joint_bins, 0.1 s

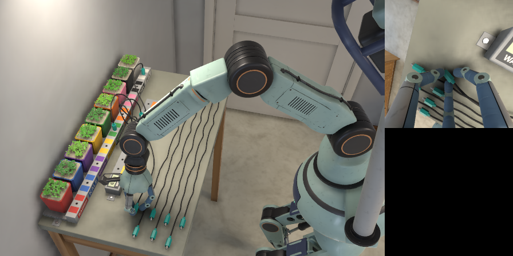R joints -19 39 85 16 42 101, 525 247 868, 2 26 -97, -8 -96 -26, 21, tips 0 -19 146, 16 9 146, -16 9 146. Torso joints 250. Base. Camera 214 810 1909, 16 -65 -74, -97 -23 0

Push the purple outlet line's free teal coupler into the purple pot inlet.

130 128 129 137 127 119 28 128 128 128 128 128 128 128 128 128 128 128 128 128
